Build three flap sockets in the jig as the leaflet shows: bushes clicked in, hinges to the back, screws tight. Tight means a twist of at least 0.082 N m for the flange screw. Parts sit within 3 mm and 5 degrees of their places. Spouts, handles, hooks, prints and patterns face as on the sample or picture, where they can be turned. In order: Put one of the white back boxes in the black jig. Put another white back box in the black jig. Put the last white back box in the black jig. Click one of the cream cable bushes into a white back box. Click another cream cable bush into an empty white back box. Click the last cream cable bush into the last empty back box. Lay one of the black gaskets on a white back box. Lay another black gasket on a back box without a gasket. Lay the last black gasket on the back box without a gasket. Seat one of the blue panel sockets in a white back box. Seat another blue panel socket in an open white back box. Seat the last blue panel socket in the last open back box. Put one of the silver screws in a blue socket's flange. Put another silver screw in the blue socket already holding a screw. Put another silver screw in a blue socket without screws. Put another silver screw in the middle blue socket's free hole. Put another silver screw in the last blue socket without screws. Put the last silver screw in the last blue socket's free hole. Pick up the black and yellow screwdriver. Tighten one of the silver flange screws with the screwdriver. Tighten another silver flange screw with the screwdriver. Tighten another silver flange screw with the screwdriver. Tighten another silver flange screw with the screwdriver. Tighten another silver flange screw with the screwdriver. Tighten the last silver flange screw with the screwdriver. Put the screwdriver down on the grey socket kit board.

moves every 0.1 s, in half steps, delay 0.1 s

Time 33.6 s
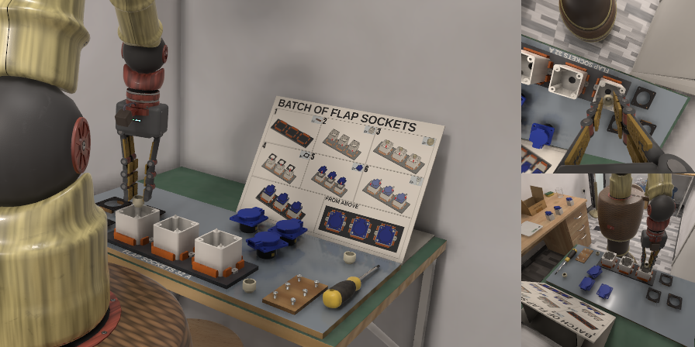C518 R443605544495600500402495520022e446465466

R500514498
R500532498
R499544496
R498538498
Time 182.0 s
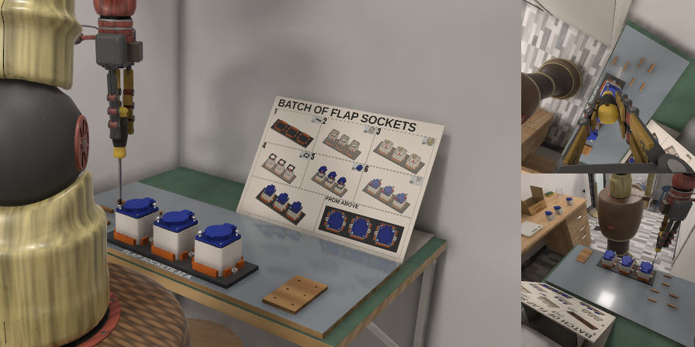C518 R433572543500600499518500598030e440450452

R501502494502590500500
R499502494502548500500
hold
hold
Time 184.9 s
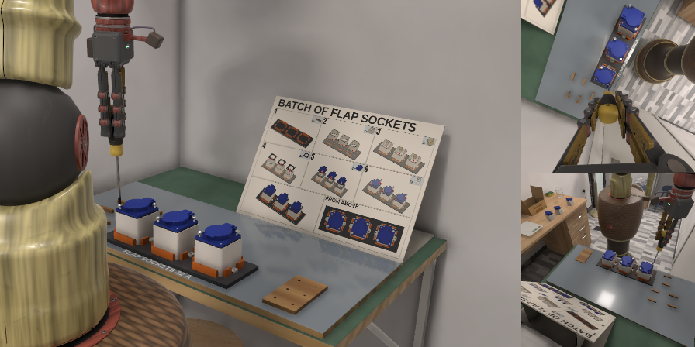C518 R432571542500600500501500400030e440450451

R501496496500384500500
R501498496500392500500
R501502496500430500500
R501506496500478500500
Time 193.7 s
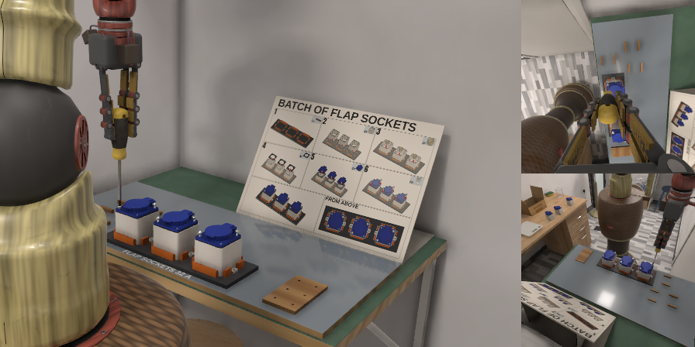C518 R433573542500600500566500575030e440450452

hold
hold
R501494496
R501490496500494502500
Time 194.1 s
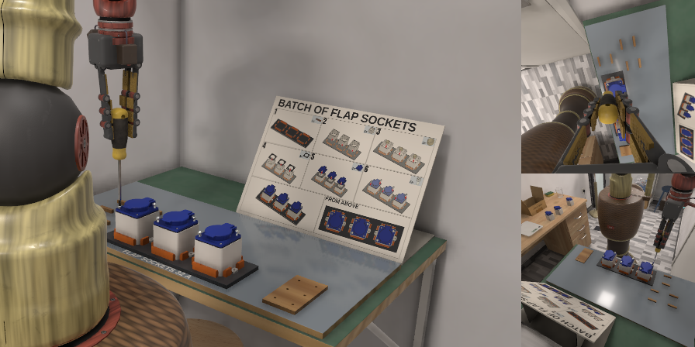C518 R433573542500600500570500571030e440450452

R501488496500456502500
R501492496500414500500
R500494498500390500500
R500496498500386500500
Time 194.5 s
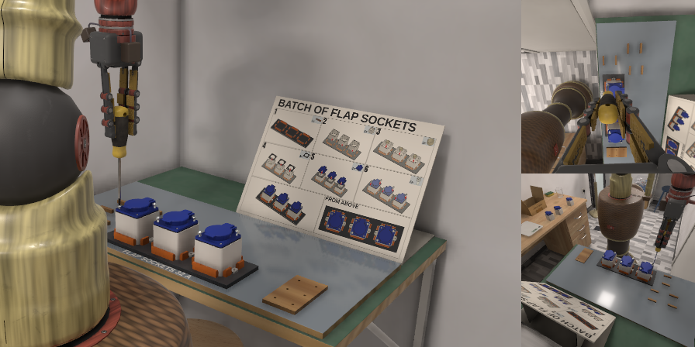C518 R434572542500600500547500588030e440450451

R500496500500386500500
R500496498500386500500
R500496498500384500500
R500496498500384500500
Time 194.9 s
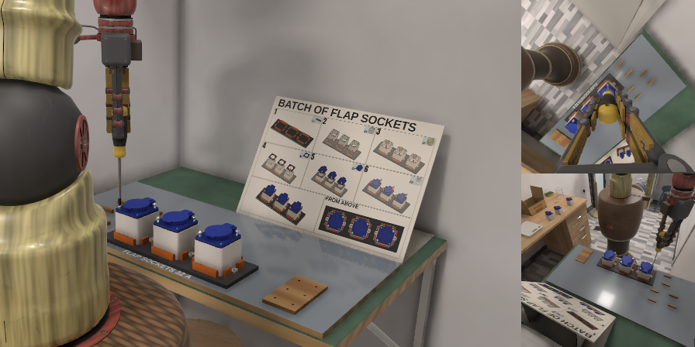C518 R433572543500600500469500595030e440450452

R500496498500386500500
R497496496500386500500
R497496496500384500500
R499496496500384500500
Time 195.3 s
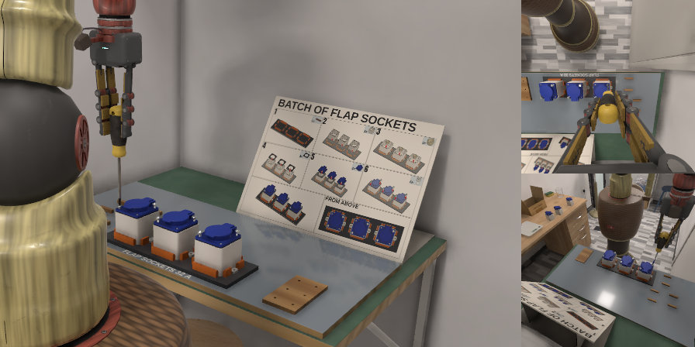C518 R433572543500600500410500544030e440450452

R499494496500386500500
R499496496500386500500
R499496494500384500500
R501496494500384500500
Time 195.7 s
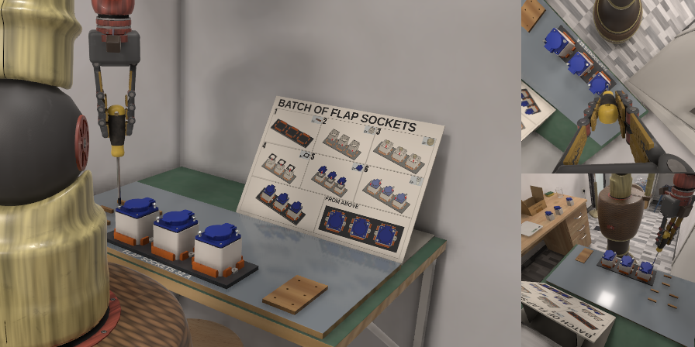C518 R433572543500600500406500465030e440450452

R501496496500384500500
R501496496500386500500
R501496494500386500500
R501496494500386500500
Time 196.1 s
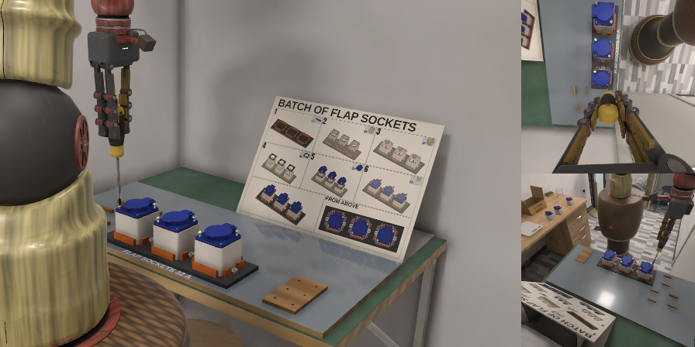C518 R433572542500600500461500408030e440450451

R501496496500384500500
R501496496500384500500
R501496496500384500500
R503496495500392500500
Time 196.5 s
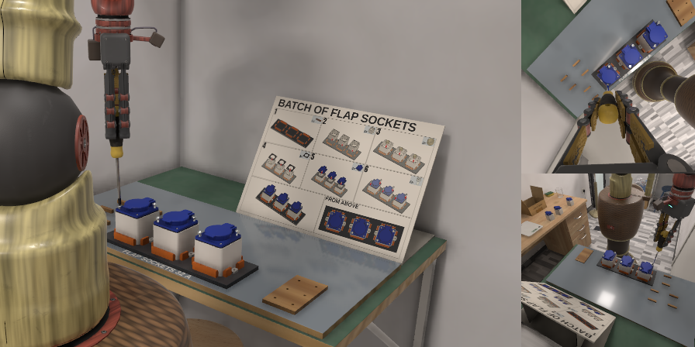C518 R433572542500600500540500408030e440450451

R501502496500430500500
R502506498500480502500
R500506498500540500500
R499504496500586500500
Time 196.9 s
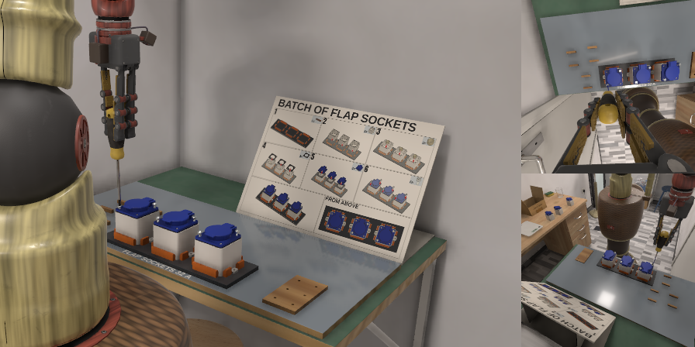C518 R433573542500600500579500438030e440450451

R497502496500610500500
R500502498500616502500
R500502498500616502500
R500502498500618502500
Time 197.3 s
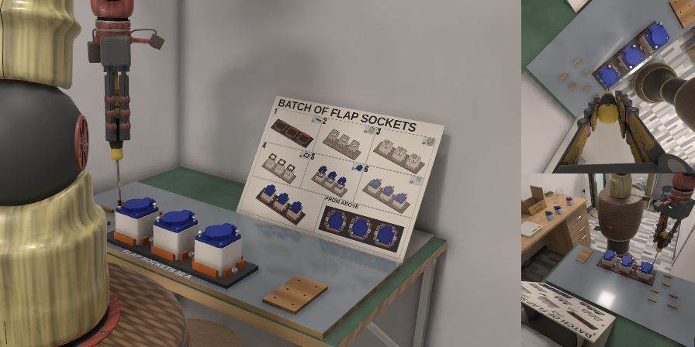C518 R433573542501600500523500403030e440450452

R500502498500618500500
R500502498500618500500
R500502498500616500500
R502502498500616502500
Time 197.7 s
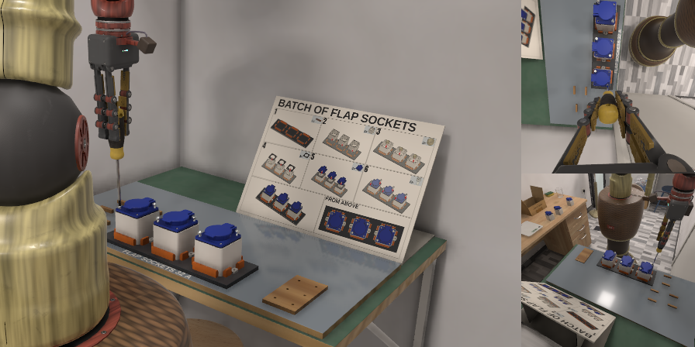C518 R432573543501600500445500416030e440451452

R502502498500616502500
R502502498500618502500
R502502498500618500500
R501502496500618500500
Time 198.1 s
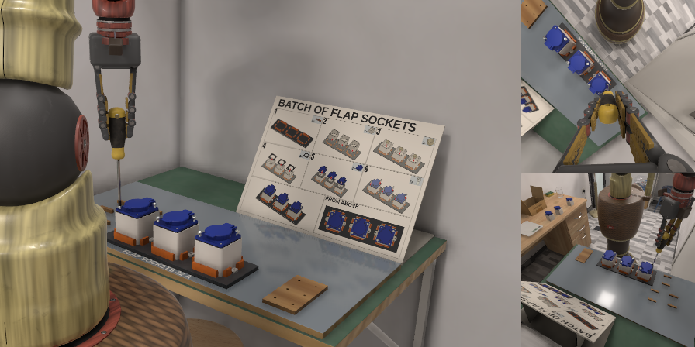C518 R433573543500600500402500481030e440451452

R501502496502616500500
R503502495502616502500
R503502495500616502500
R503502495500618502500
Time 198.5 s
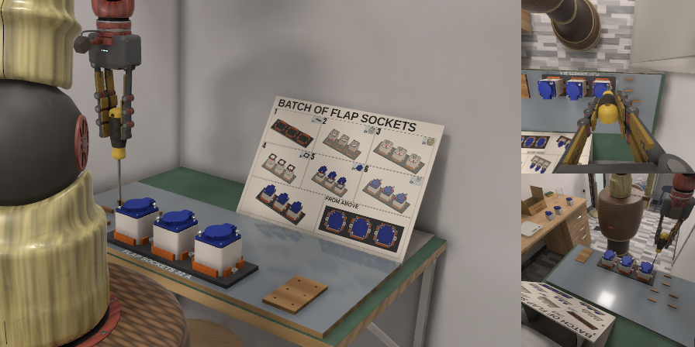C518 R433573543501600500419501558030e440451452

R501502496500618500500
R501502496500618500500
R501502494500616500500
R501502494502616502500
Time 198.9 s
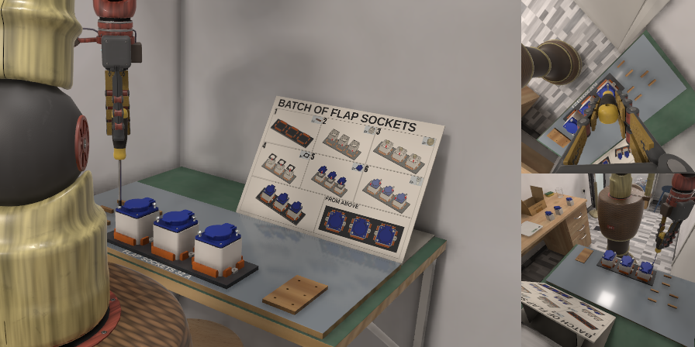C518 R433573543501600500486500599030e440451452

R501502494502618502500
R501502494500610502500
R501502496500572500500
R499502496500530500500
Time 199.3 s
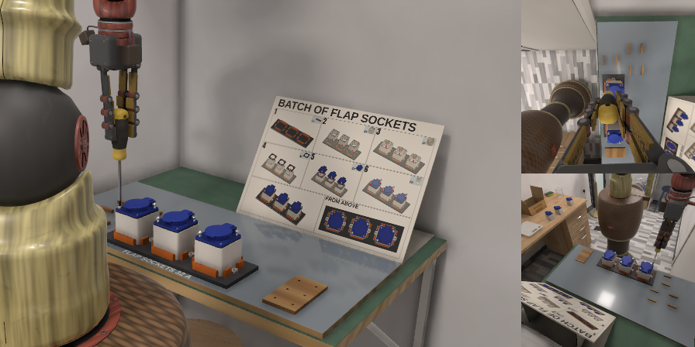C518 R434573542500600500561500579030e440451452

hold
hold
hold
R501494496
R502490498500494502500
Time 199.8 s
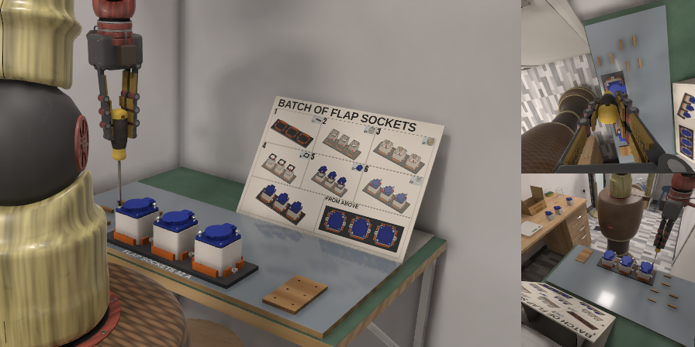C518 R433573542501600500570499571030e440451452

R502488498500456500500
R502490498500414500500
R500494498500390500500
R500494498500386500500
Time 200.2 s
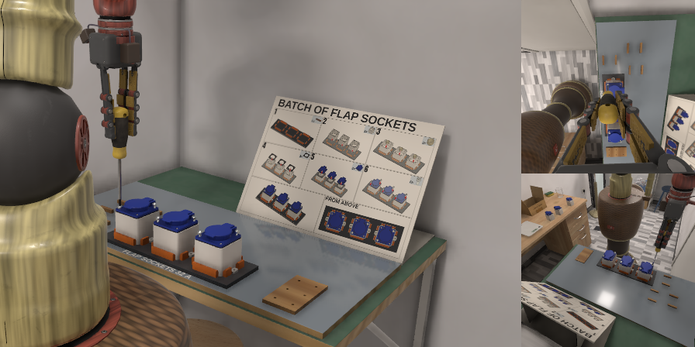C518 R433572542500600500547500588030e440450451

R500496500500386500500
R500496498500386500500
R500496498500386500500
R500494498500384500500
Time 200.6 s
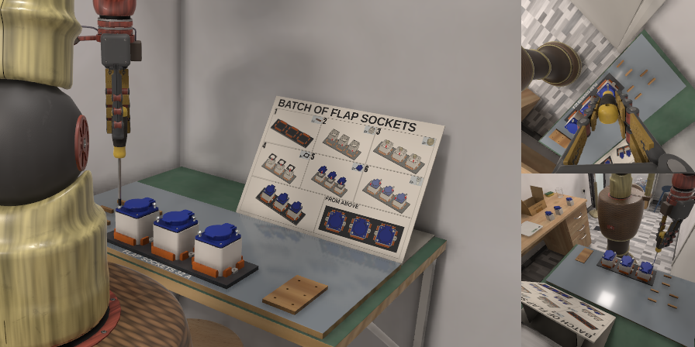C518 R433572543500600500469500595030e440450452

R500494498500384500500
R499496496500384500500
R497498496500386500500
R497496496500386500500
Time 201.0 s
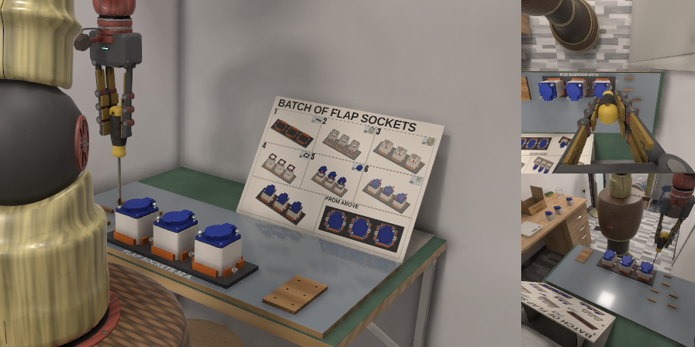C518 R433572543500600500410500543030e440450452

R499496496500386500500
R499496496500384500500
R501496496500384500500
R499496496500384500500
